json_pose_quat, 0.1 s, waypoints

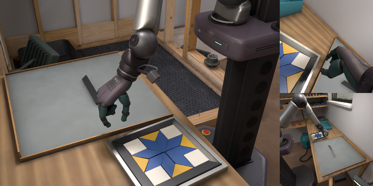R 569 187 72, -8 0 -100, 100 5 -8, 20, tips 15 23 125, 15 71 125, 7 44 74, -10 40 66, -21 39 60. Base. Camera 794 858 650, -34 -75 -57, -91 41 0
{"arm": {"position": [0.569, 0.187, 0.072], "rotation": [0.026, -0.690, -0.723, 0.028], "gripper": 0.020, "thumb": [0.015, 0.023, 0.125], "index": [0.015, 0.071, 0.125], "middle": [0.007, 0.044, 0.074], "ring": [-0.010, 0.040, 0.066], "little": [-0.021, 0.039, 0.060]}, "base": [0.000, 0.000, 0.000]}

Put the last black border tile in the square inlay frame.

{"arm": {"position": [0.567, 0.111, 0.072], "rotation": [0.038, -0.682, -0.729, 0.043], "gripper": 0.019, "thumb": [0.016, 0.023, 0.125], "middle": [0.007, 0.044, 0.075], "little": [-0.022, 0.040, 0.059]}, "base": [0.000, 0.001, 0.000]}
